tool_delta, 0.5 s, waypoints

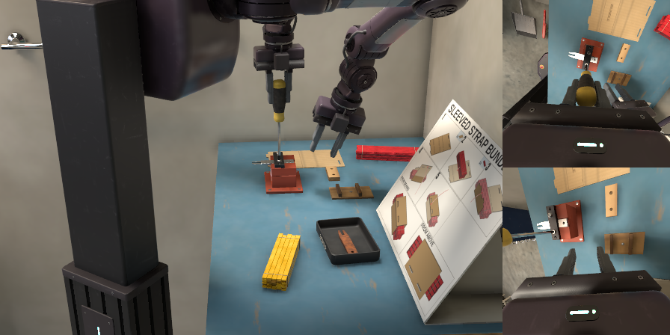R 158 589 1457, -32 93 20, 95 32 1, 40. L 54 475 1500, 0 100 0, 99 0 15, 29. Base. Camera 707, -1 40 92, 100 2 0

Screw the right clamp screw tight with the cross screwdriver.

R501500501500500500500 L500500494500500456471 B500500500
